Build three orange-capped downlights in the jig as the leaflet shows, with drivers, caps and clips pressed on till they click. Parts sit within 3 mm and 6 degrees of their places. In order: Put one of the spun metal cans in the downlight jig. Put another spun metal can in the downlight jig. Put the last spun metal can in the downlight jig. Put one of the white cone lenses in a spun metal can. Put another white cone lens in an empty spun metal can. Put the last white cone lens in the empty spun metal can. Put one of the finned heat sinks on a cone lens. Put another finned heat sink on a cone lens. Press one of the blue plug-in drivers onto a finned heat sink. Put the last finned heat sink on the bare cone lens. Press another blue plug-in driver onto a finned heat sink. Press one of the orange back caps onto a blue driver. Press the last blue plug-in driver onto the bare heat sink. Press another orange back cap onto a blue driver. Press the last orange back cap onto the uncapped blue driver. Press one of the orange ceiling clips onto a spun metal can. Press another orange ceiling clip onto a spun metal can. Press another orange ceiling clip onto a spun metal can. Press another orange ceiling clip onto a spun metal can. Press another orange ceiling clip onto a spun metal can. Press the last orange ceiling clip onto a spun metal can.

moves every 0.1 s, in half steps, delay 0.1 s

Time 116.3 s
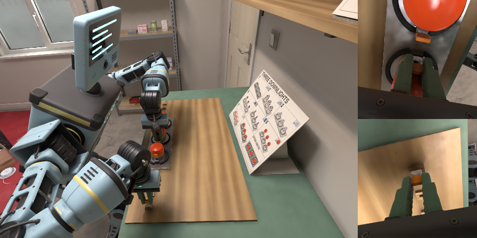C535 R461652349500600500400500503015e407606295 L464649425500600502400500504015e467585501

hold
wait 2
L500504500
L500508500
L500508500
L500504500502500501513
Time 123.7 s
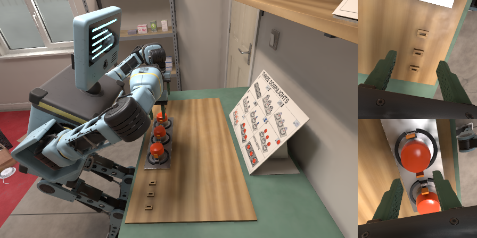C535 R465629440500600500400500504045e459576363 L466630501500600500400500504060e433592568

R498454404e467490414
R498466423e469492432
R497480448
R501492475
R501498492
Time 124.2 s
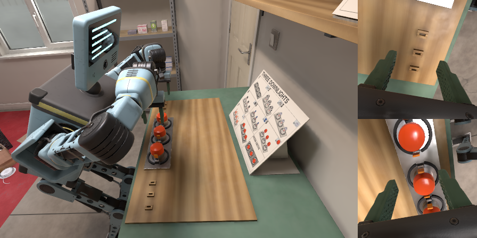C535 R465618417500600501400500504060e451574342 L466630501500600500400500504060e433592569

hold
R500500500
hold
hold
hold
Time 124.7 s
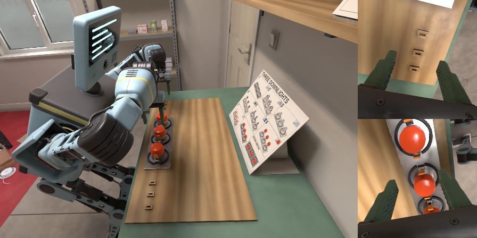C535 R465618416500600500400500504060e451574341 L466630501500600500400500504060e433592568

hold
hold
hold
hold
hold
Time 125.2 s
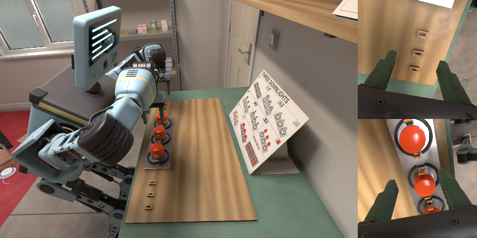C535 R465618417500600500400500504060e451574341 L466630501500600500400500504060e433592568

done
